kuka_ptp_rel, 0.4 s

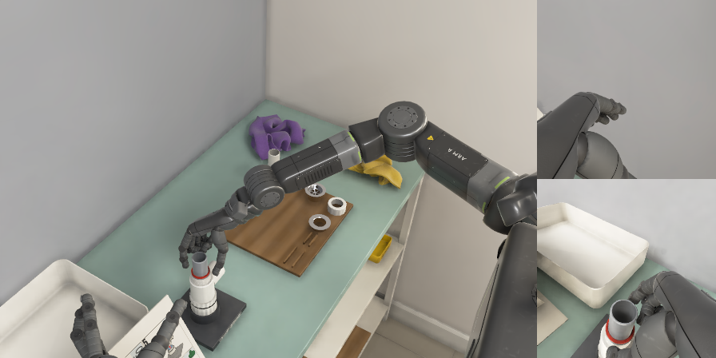R joints 93 30 -110 76 92 -26 47, 613 -57 173, -7 46 -89, 98 19 2, 33, tips 15 13 124, 15 79 125, 6 43 74, -10 40 66, -22 39 60. L joints 30 38 16 120 69 -54 88, 484 280 520, 42 -89 17, -90 -43 -1, 96, tips 15 12 123, 21 -106 124, 4 -106 125, -13 -107 122, -28 -104 102. Torso joints 360. Base. Camera 139 614 1142, 32 -68 -66, -90 -44 2

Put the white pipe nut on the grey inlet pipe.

R: GRIP(34.3)
R: SET_thumb({thumb_x -0.1, thumb_y 2.6, thumb_z 0.6})
